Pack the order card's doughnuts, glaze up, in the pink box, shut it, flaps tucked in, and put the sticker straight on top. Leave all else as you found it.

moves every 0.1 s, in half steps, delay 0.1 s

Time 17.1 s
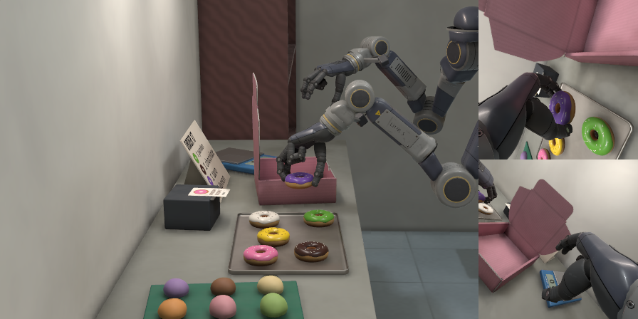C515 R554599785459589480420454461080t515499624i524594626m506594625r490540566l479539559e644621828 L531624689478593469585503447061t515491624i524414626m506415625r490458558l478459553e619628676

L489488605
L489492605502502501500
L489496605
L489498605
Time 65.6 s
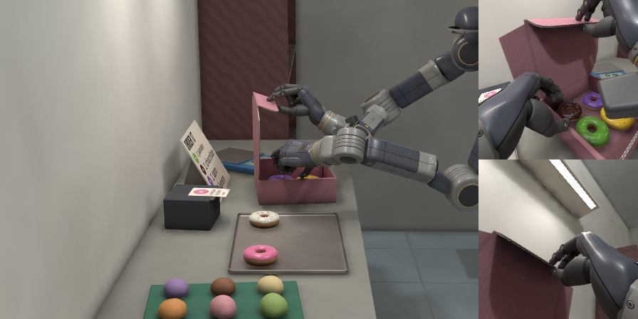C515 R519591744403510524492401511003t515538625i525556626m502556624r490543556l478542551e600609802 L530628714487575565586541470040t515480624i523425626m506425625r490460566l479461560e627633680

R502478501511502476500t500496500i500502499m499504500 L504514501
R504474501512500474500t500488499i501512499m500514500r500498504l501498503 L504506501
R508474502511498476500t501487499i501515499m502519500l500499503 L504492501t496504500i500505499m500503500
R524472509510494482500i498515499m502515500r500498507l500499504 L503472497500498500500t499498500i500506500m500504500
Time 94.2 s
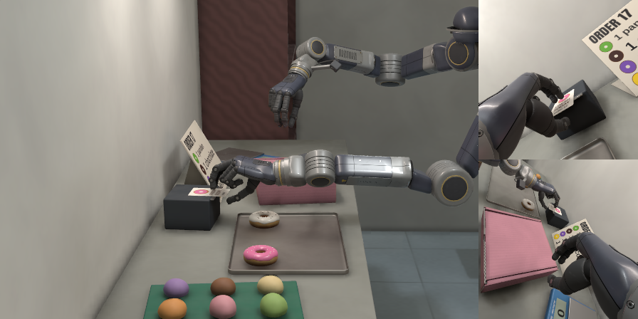C515 R530611771487598483442479421028t515525624i524568625m507569625r490541566l478539559e615586838 L487632681430570513569571488036t515479624i524428625m506428625r490459566l479461560e617627671

Lt500496500i500503500m500503500
Lt500495500i500504500m500504500
L500498500i500504500
Lt500496500i500504500m500504500
Lt500496500i500504500m500504500
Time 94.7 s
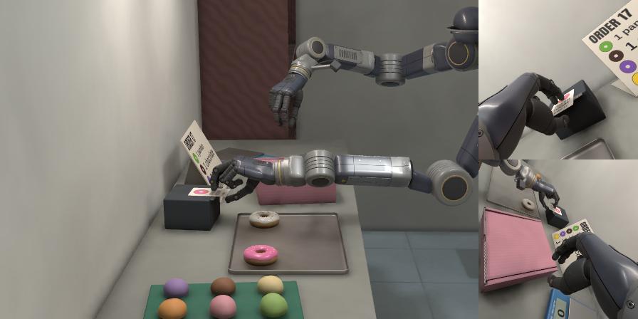C515 R530611771487598483442479421028t515525624i524568625m507569625r490541566l478539559e615586837 L486632681430570513569571488028t515474624i524432625m506432625r490459566l479461560e617627671

Li500504500m500504500
Lt500496500i500504500m500504500
Lt500496500i500504500m500504500
Li500504500m500504500
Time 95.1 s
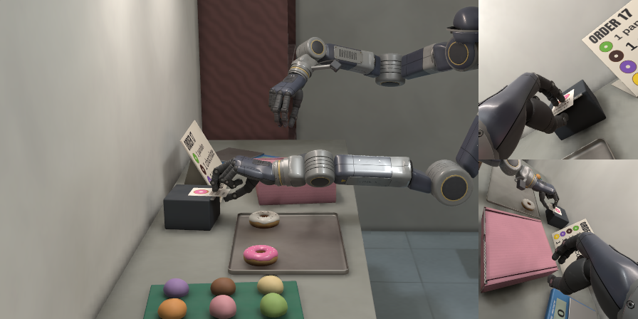C515 R530611771487598483442479421028t515525624i524568625m507569625r490541566l478539559e615586837 L486631681430570513569571488019t515470624i524437625m506436625r490459566l479461560e616627671

Lt500496500i500505500m500504500
Lt500496500i500505500m500504500
Li500505500m500504500
Lt500496500i500501500m500499500
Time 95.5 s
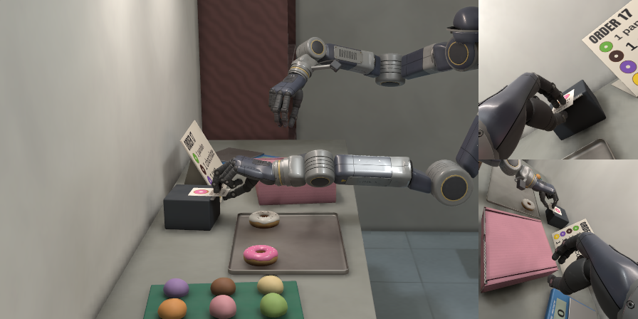C515 R530611771487598483442479421028t515525624i524568625m507569625r490541566l478539559e615586837 L486631681430570513569571488009t515465624i524442626m506441625r490459566l479461560e616627671

Lt500496500
Lt500495500i500499500
Lt500495500
Lt500497499i499504499m500502500
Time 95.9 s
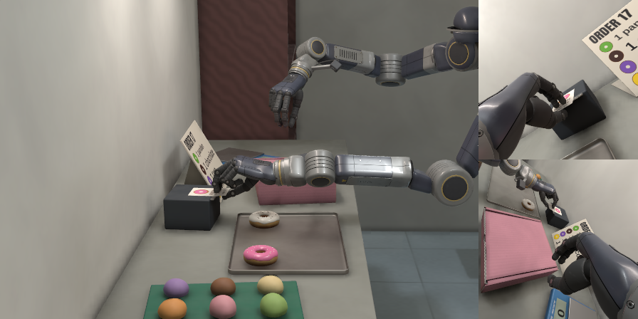C515 R530611771487598483442479421028t515525624i524568625m507569625r490541566l478539559e614586837 L487631681430570513569571488008t515463625i524441626m506439625r490459566l479461560e617627671

Lt500493497i499506498m500504499r500500498l500500498
Lt500493497i499507498r500500497
Lt500493498i499507498m500504499l500500497
Lt500496499i499507498r499500497
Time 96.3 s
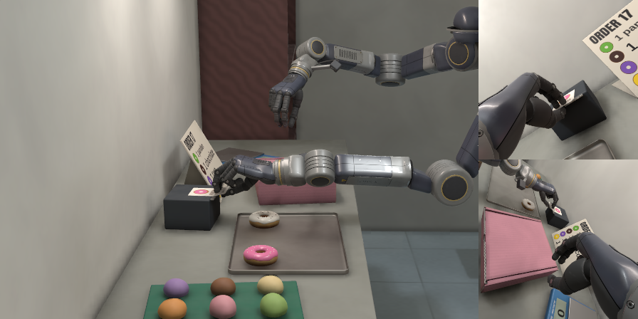C515 R530611771487598483442479421028t515525624i524568625m507569625r490541566l478539559e614586837 L486631681430570513569571488002t515459623i524443625m506442625r491460564l479460558e616627671

Lm500503499r499500497l501500498
Lt500498499l501499498
Lr500500497l501499498
Ll500500498
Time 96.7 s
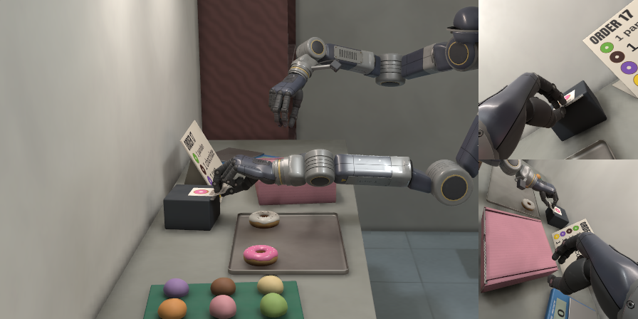C515 R530611771487598483442479421028t515525624i524568625m507569625r490541566l478539559e614586837 L486631681430570513569571488001t515459623i524443625m507443625r490460560l479460555e616626671

Lr500499497l500500498
Ll500500498
L502500499r500499498l500499498
L502492499r500499498l500499498
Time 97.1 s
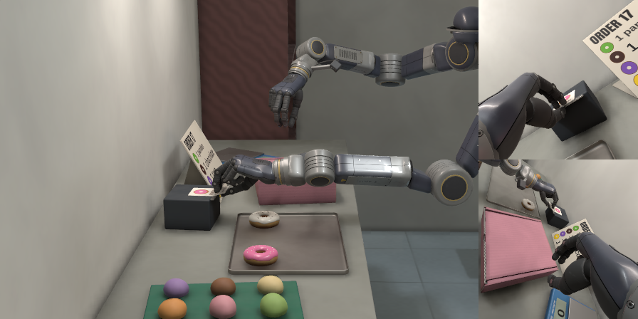C515 R530611771487598483442479421028t515525624i524568625m507569625r490541566l478539559e614586837 L486631681430570513569571488000t515459623i524444625m507443625r490459558l478459553e616626671

L500482500
L498472499r500499499l500499499
L498462501r500498499e485488514
L494456500t501497500i499503499
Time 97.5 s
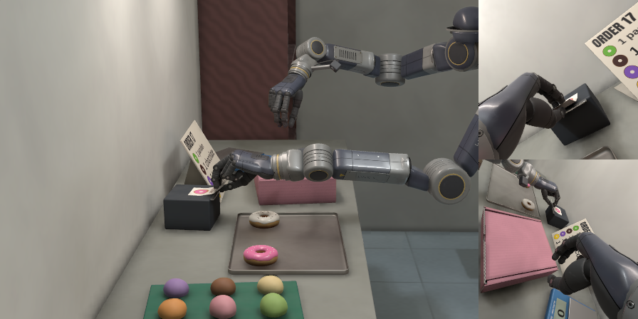C515 R530611771488598483442479421028t515525624i524568625m507569625r490541566l478539559e615586838 L485626681430570512569571488000t515459623i523447625m506444624r490458556l478458551e614625673

L491454502t501497499
L494448500t501496499m500502499
L499440502
L515434498
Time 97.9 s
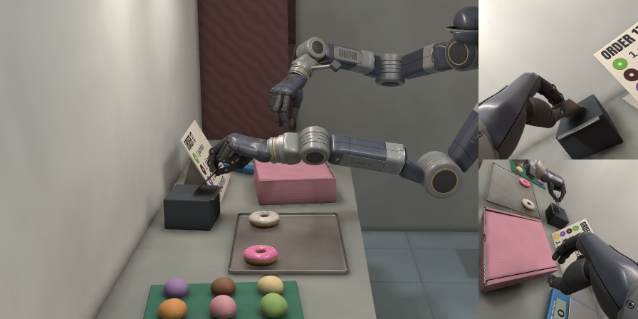C515 R530611771488598483442479421028t515525624i524568625m507569625r490541566l478539559e615586837 L484615682430570513569571488000t515458623i523446625m507444624r490457556l478458551e611622675

L536436492
L562440489
L580446493
L579462514500498500500m499503499
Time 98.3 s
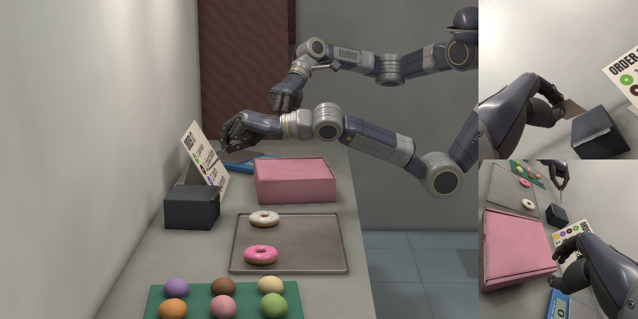C515 R530611771488598483442479421028t515525624i524568625m507569625r490541566l478539559e615586838 L493603680430570512569571488000t515458623i523446625m507444624r490457556l478458551e613623676

L572480539499496502500
L563500567499492502500
L557514588499490502500m500502499
L554518598499492502500
